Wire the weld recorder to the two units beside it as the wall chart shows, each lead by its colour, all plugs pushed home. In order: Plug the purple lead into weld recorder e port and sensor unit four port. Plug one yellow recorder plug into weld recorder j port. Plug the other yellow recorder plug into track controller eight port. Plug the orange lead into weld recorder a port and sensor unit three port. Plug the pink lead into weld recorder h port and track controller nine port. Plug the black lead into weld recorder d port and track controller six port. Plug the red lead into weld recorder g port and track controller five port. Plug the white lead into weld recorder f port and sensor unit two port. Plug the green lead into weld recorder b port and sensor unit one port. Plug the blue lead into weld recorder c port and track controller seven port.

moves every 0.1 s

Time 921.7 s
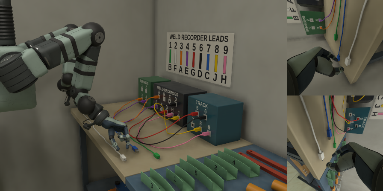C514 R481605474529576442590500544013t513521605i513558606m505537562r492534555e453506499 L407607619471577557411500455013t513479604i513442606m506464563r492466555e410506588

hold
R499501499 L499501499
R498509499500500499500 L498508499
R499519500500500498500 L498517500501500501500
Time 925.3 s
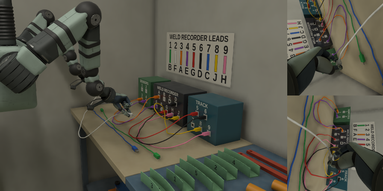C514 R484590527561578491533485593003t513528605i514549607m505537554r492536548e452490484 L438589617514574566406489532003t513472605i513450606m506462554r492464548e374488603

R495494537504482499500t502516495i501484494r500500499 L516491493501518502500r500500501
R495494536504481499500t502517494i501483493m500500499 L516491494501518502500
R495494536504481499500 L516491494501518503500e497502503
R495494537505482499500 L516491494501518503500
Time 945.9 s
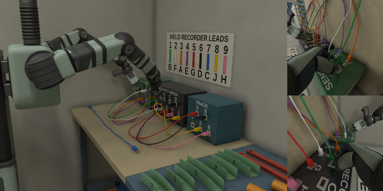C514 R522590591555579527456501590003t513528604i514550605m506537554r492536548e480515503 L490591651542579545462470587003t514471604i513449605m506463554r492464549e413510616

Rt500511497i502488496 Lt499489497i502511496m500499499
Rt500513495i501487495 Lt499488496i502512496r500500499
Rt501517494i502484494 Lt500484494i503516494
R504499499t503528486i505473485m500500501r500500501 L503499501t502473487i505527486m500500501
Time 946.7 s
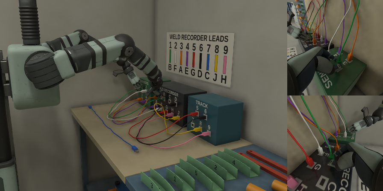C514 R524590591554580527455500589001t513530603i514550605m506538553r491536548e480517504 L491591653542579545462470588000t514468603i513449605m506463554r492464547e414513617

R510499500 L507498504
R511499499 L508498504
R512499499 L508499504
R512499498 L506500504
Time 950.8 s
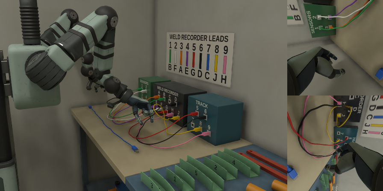C514 R502593505535576446585499553024t513514604i513564605m506537562r492534555e464492505 L432594645473576559408497462023t513486604i512435605m506464563r492466555e403487607

R477526474500508500500 L467526488500490498500
R476526477500506500500 L469527488500493498500
R478522481500505500500e500530519 L474524489500495499500
R483517485e505527511 L479519490500497499500
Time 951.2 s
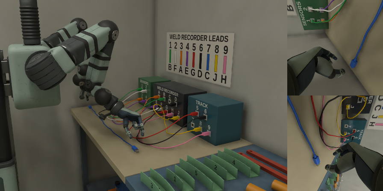C514 R493603496530576443589499546024t513514604i513564605m506537562r492534555e463504515 L419605640469577556412499453023t513486604i512435605m506464563r492466555e414498609

R490510490500502500500e505517505 L488510493
L496502496501499500500
hold
hold
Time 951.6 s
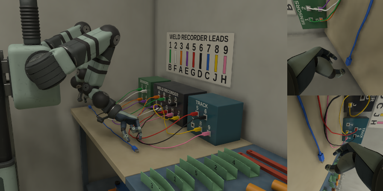C514 R491605495530576442589499545024t513514604i513564605m506537562r492534555e464508517 L418607639469577556412500452023t513486604i512435605m506464563r492466555e419502608

hold
hold
R499500499
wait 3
R500510497499499500500t500504500i500497500 L498509499499502500500t500497500i500504500
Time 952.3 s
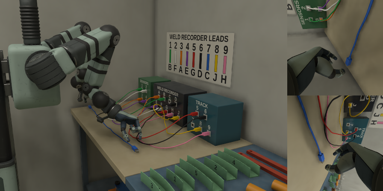C514 R491605495530576442589499545024t513514604i513564605m506537562r492534555e464508517 L418607639469577556412500452023t513486604i512436605m506464563r492466555e419502608

R500520496499499501500t500505500i500496500 L498519499499504501500t500495500i500505500
R500522497t500505500i500495500 L498522499i500505500
R500519498500500500500t500504500i500496500 L499519498500501500500t499496500i500505500
R500511498t500504500i500496500 L500510498t499497500i500505500
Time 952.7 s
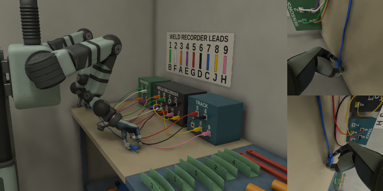C514 R492614494530576442589500546015t513520604i513559605m506537562r492534555e466517519 L417616639470577557411498455015t512481604i512442605m506464563r492466555e420511611

R499503498t500504500i500496500 L500502498t500497500i500506500
Rt500504500i500496500 Lt500496500i500506500
Rt500504500i500495500 Li501507499
Rt500504500i500495500 Lt500496500i501508499
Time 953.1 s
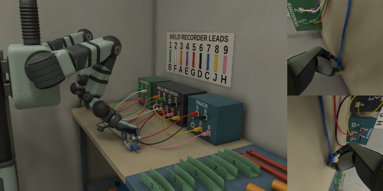C514 R491615494530576442589500546009t513524605i512555605m506537562r492534555e466518520 L417616639471577557411499455010t512477604i512446606m506464563r492466555e420512611

Rt500504500i500495500 Lt500496500i501508499
R500498499t500504500i501494500 L499499498
R501488500500499500500t500505500i501493500 L500490497t500496500i501507499
R504475502500497500500t500503500 L503478497500502500500t501500500i500502500
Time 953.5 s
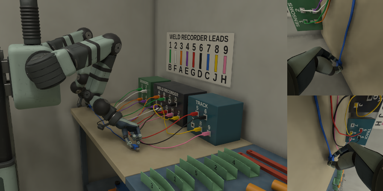C514 R492613494530576442589500546004t513527605i513551606m506537562r492534555e465516519 L418615639470577557411499455005t512475605i513451606m506464563r492466555e420510611

R513466507500492500500t501505498i501494498 L515470494500506500500t501494498i501506498m500500499e483464494
R521462512500487500500t501511496i502489495m500500498r500500498 L527467491500509500500t501488496i502511496m500500497r500500498e481461490
R525464514501483500500t501515494i502486494m500500497 L534467489500511500500t501485495i503514494e481464488
R525468515501481500500r500500497 L536469487500512500500i502513495m500500497r500500497e481468488
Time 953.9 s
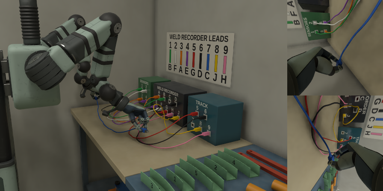C514 R500597499540576448579500561002t513528604i513550605m506537560r492534554e467497507 L428601637478577560406499466003t513473604i514452605m506464560r492466554e412494607

R521475513500481500500m500500497 L537472484500513500500i502513495m500500497e483474489
R517482512500480500500r500500498 L538475480500515500500r500500498
R514487510500480500500m500500497r500500498 L537479475500516500500m500500497r500500498
R513491509500481500500 L536483472500517500500
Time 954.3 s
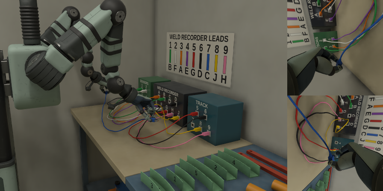C514 R509588506554576463555501583002t512528604i513550605m506537557r492534551e473487485 L447590627493577563400498491003t513473604i514452605m506464557r492466551e407484601

R513493508501481500500t502514496m500500497r500500498e520503430 L535487469500517499500m500500497r500500498
R512493508501480500500 L534490468500517499500
R512493508500480500500m500500498r500500498 L533492468500518500500t502486496m500500498r500499498
R512493509500480499500 L533492468500518500500
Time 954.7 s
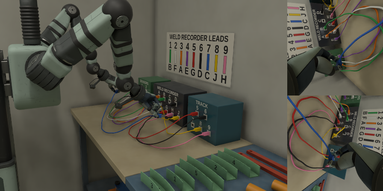C514 R515586510562576480530501595002t513528604i513550605m506537554r492534549e479490457 L463586613511577563402499518003t513473604i514452605m506463554r492466549e407482598

R511493510500480499500t502514495m500501498r500501498 L532492469499517500500
R511493509500480500500 L533492469499517499500m500499499r500499499
R511493509500480500500 L533492469500518499500e506505501
R512493509501480499500 L533493469500518500500
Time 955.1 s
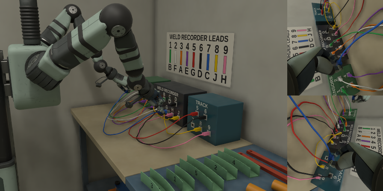C514 R521583515565576499501501600003t513528604i513550605m506538553r492535547e480495442 L479582599527577558410499543003t513473604i514452605m506463553r492465548e410482597

R512493510501480500500r500501499 L532493469499518500500
R512494509500480500500 L532493469499518499500
R512494509500481500500 L533495471500517499500
R512496509500481500500 L533497473500517500500
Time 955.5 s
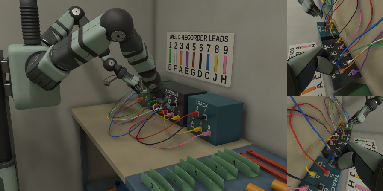C514 R527581520562576518471500596003t513528604i513550605m506538553r492536547e480499439 L494580586542577548424500566003t513473604i514452605m506462553r492464547e415485595

R515508511500483500500 L533500474499518500500
R519521513500487500500 L533502476499518500500
R521533513500493500500 L534506480500517499500
R521538513e520535524 L534510484500516499500
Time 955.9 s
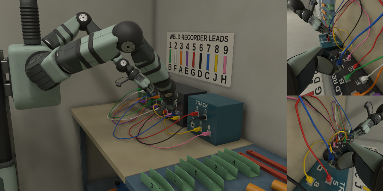C514 R536592525558576528456501590003t513528604i513550605m506538553r492536547e487507446 L510582576553577536444500583003t513473604i514452605m506462553r492464547e423492593

R521536512 L531515493500513500500
R521530512 L526518502500509500500
R519524512t501514495i503485494 L520518507499505499500t503486495r500499499
R517519510 L515516509499503499500
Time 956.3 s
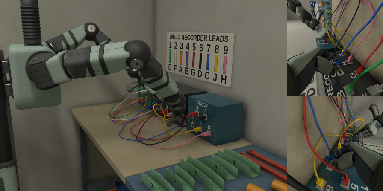C514 R545605531558576528456501590003t513528604i514550605m506538553r492536547e493520456 L522590576557577529455500589003t513473604i514451605m506462553r492464547e432504593

R509509506 L508509506
R502502501
hold
hold
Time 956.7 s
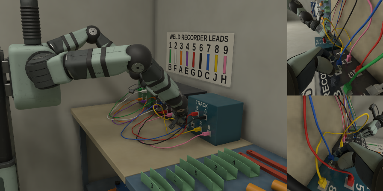C514 R547606532559576528456501590003t513528604i514550605m506538553r492536547e494524458 L523592577557577528456500590003t514473604i514451605m506462553r492463547e433508593

hold
R499500501500499500500 L499500501
L499500502
L499500502
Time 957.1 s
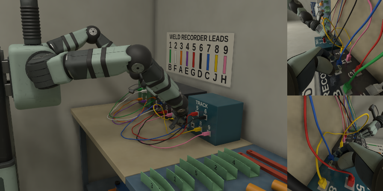C514 R547607532558576528456501590003t513528604i514550605m506538553r492536547e494524459 L524592578557577528455501589003t514473604i514451605m506462553r492463547e433508593

hold
hold
hold
R501498501500502502500 L500498501498500501500
R502498502500504504500 L501497501496500502500
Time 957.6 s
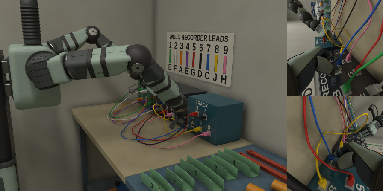C514 R547606532558577528457500590003t513528604i514550605m506538553r492536547e494524459 L524592578557578527455501590003t514473604i514451605m506462553r492463547e433508594

R502498502501504505500 L502497501494500502500
R502498502501504505500 L501498501494500502500
R502498502 L501498502
R502498502 L502498501
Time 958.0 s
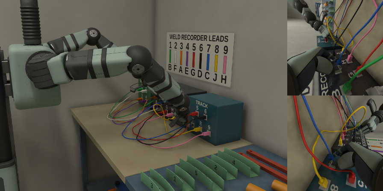C514 R549606532554580525462497592003t513528604i514550605m506538553r492536547e494525460 L525591578555581522455506589003t514473604i514451605m506462553r492463547e433510595

R502499502 L502499501
R503499502 L502500501
R504498502 L503499503
R504498502 L503499504
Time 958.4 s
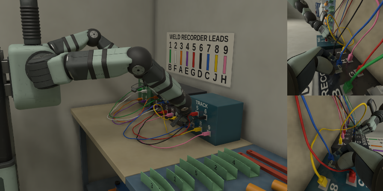C514 R550606533554580525462497592003t513528604i515549605m506538553r492536547e494526461 L526591579555581522455506589003t514472604i514451605m506462553r492463547e434512595

R503498502 L502499503
L502499503500499500500
hold
hold
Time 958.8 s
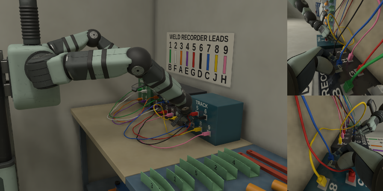C514 R551606533554580526461497592003t513528604i515549605m506538553r492536547e494526461 L527591579554581522455506589003t515472604i514451605m506462553r492463547e434512595

R504500502t501518493i502482492r500500501 L502500504t501483494i502518493r500500501
R506500502t503530485i504471484m500500501 L504500506500500500500t503471486i505529484m500500501r500501501
R506499501t505538477i507463475 L504500506t505463478i508537474
R507498501i508463474 L505499506m499500500
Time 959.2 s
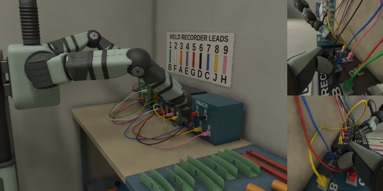C514 R551606534554580526461496592001t513529604i514549605m506538553r492536547e494527462 L527591580554582521456506589002t515471604i514452606m506462554r492464547e435513595

R509499502 L506499507t505463477i508537473m500500499
R510499502t505537477m500500499 L506499509i509538473r500499499
R510498502r500500499 L506499510t504464478
R511499501 L507499511
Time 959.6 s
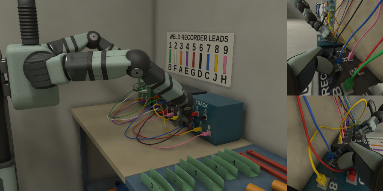C514 R552606534553581526461496592001t514530604i514550605m506538553r492536547e494529463 L528591580554582520456506590001t515470603i514450606m506462553r492464547e435515595

R511499501 L507500511
R510500501
R508499501 L505500507t503466479
R507499502 L505500505
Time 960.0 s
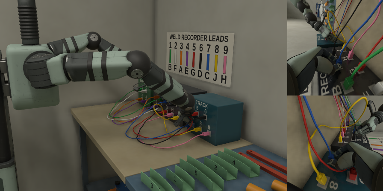C514 R553606534553580526461496592001t514531603i514550605m506538552r492536547e494529464 L529591581554582520456506590001t515469603i514450606m506462553r492463547e436516595

hold
Li509540471
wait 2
R505499501t504533480i507464477m500500501r500500501 L503499505t501481492i504523490
R503499501500500500500t501518492i503479490m500498503r500499504 L502499503t500499500i500500501
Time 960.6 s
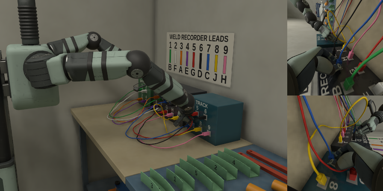C514 R553606534554580526461496592001t514531603i514550605m506538553r492536547e494529464 L529591580554582521456506590001t515470603i514450606m506463553r492463547e436515594

R502499500t500498500i500499499m500498505r500498507 L500500502500500500500t500500499i500499500
R499498499t499491501i499507500m499499508r500500506 L498499501t500500499
R494491497t499491501i498508500m499500507r500499505 L494494499t499500500i500500499
R489482494t498491501i498507500m500500502 L489486496t500501500
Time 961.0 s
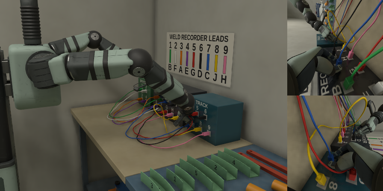C514 R553606534553580526461496592007t514525604i514554605m505536559r492535553e494526462 L529591581553582520456506590004t515472603i513447606m506463553r492463547e435513595

R483472491t498494500i499503500m500500502 L483479494t500504500i500496499m500500501e490480504
R478465490i499500500m500501501e493472480 L479476492t499507500i500494499m500500502r500501504e487478504
R477462489i500499500 L475478489t498506501i499495500m500501506e486476502
R477461489 L472482488m500502506r500501504e485476501
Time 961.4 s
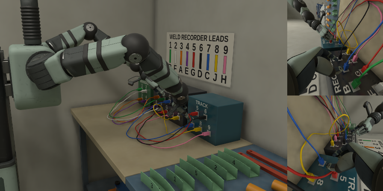C514 R544592530554580526461496592016t513519604i512558605m505537562r492534555e491513453 L521582577554582521456506590012t514478603i513443605m506463555r492464549e428502596

R477462488t498500500 L471484486m500501506r500501504e484476500
R474466487t500502500 L470485485i500501500m500500502r500501504e483477499
R471469486t501503500 L470486485m500500502r500501504e484479499
R470473485 L472487487t499500500e485482499
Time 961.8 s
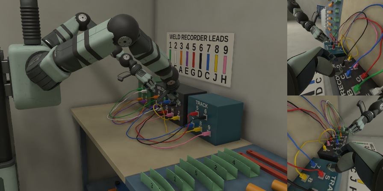C514 R534577524554580526461496592015t512520604i513558605m505537562r492534555e483501442 L508575570554582521456506590013t513479604i513442606m506464560r492466554e420491596

R474479488 L478489489m499500502e488487498
R481485491 L484493492e492491498
R490492496 L491496496m500499501e496496499
Le499500500
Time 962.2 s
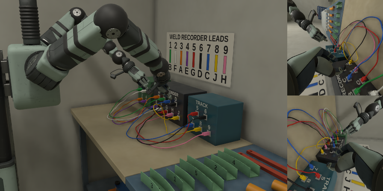C514 R525570520554580526461496592014t513521604i513558605m505537562r492534555e477496435 L501572566554582521456506590013t513479604i513442606m505464562r492466555e416486595

hold
hold
hold
hold
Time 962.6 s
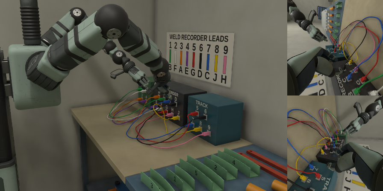C514 R525570520553581526461496592014t513521604i513558605m505537562r492534555e477496435 L501572567554582520456506590013t513479604i513443606m506464562r492466555e416486595

R498498500 L498499500
R498498501 L497499499
hold
R498499500
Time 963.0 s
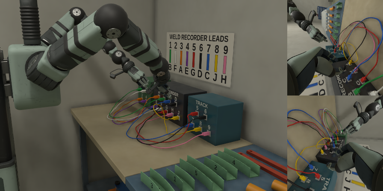C514 R525570520553581526461496592014t513521604i513558605m505537562r492534555e477496435 L501572566554582520456506590013t513479604i513443606m506464562r492466555e415486595

hold
hold
hold
hold
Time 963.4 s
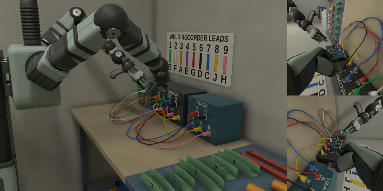C514 R525570520553581526461496592014t513521604i513558605m505537562r492534555e477496435 L501572566554582520456506590013t513479604i513443606m506464562r492466555e415486595

hold
hold
hold
hold
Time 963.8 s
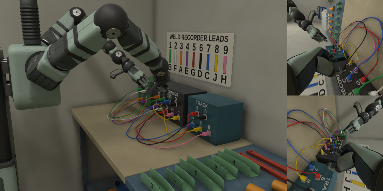C514 R525570520553581526461496592014t513521604i513558605m505537562r492534555e477496434 L501572566554582520456506590013t513479604i513443606m506464562r492466555e415486595

done
